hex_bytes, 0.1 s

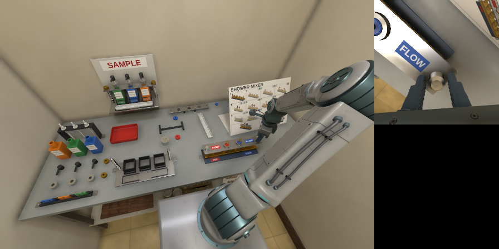R 392 637 463, 0 100 -1, 49 1 87, 33. Base. Head -12 49. Camera 736, 0 75 66, 100 0 0

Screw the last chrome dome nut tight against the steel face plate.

7FF7FF8007ED81256BB2B800800800800800
